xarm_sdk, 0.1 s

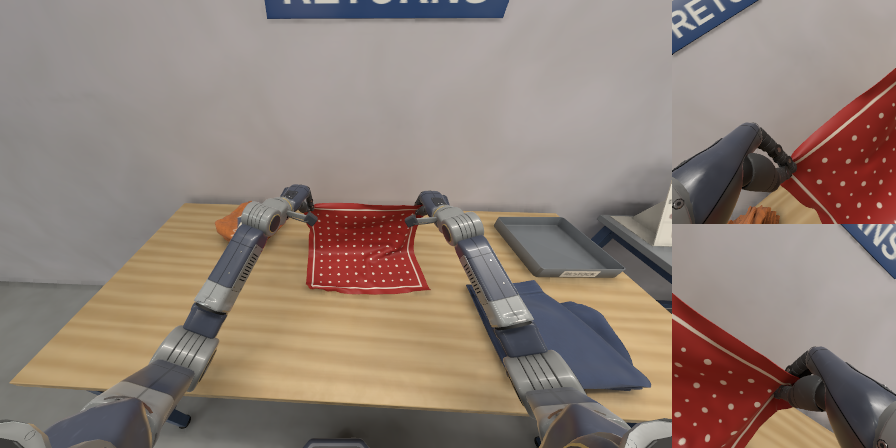R 709 -273 1017, 55 1 -83, 83 -2 55, 0, tips 17 46 125, 26 51 126, 6 46 125, -10 43 56, -22 41 51. L 709 85 1036, 52 -21 -83, -80 22 -55, 0, tips 13 -43 124, 23 -43 123, 8 -54 127, -10 -43 56, -22 -42 51. Base. Head 0 40. Camera 119 -1 1465, 76 0 -65, 0 -100 0
right.set_servo_cartesian([709.3, -272.5, 1017.4, 146.4, -1.2, 89.1])
right.set_gripper_position(0)
right.move_thumb(16.9, 45.5, 124.9)
right.move_index(25.7, 51.5, 126.1)
right.move_middle(6.1, 45.9, 124.6)
right.move_ring(-10.0, 43.3, 55.7)
right.move_little(-21.7, 41.5, 50.7)
left.set_servo_cartesian([709.2, 84.8, 1036.0, -146.3, -3.0, -107.5])
left.set_gripper_position(0)
left.move_thumb(12.7, -43.1, 123.9)
left.move_index(23.5, -43.0, 123.1)
left.move_middle(8.0, -54.3, 126.9)
left.move_ring(-10.0, -43.0, 55.9)
left.move_little(-22.0, -42.0, 50.6)
base.move(0.0, 0.0, 0.0)
head.move(-0.1, 40.1)

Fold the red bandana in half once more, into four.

right.set_servo_cartesian([721.8, -273.0, 1002.6, 145.5, -0.7, 89.7])
right.move_thumb(21.2, 87.1, 99.6)
right.move_index(16.3, 27.3, 113.8)
right.move_middle(3.1, 28.3, 112.2)
right.move_ring(-10.4, 42.9, 55.7)
right.move_little(-21.2, 41.3, 50.9)
left.set_servo_cartesian([715.7, 84.4, 1020.3, -145.4, -2.7, -107.5])
left.move_thumb(17.5, -62.8, 115.5)
left.move_index(20.1, -38.1, 120.5)
left.move_middle(5.7, -41.1, 120.0)
left.move_ring(-10.5, -43.4, 56.0)
left.move_little(-21.5, -41.7, 50.1)
base.move(0.3, 0.0, 0.0)
